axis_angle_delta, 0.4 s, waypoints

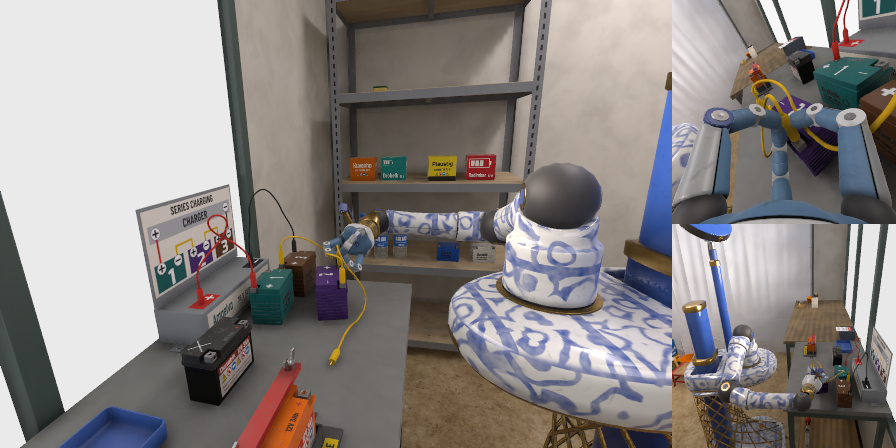R 431 -185 113, 43 90 -11, 47 -32 -82, 7, tips 0 -11 131, 12 9 132, -8 -2 129. Base. Camera 392 566 393, 5 -97 -26, -100 -5 -4

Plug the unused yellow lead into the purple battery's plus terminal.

position: 0.0 -0.2 0.2; rotation: 0.34 0.94 -0.02 0.2; gripper: 0.0; thumb: 0.0 0.8 -0.5; index: -1.5 -1.1 -1.1; middle: 1.2 -0.1 -0.8
base: 0.0 0.0 0.0
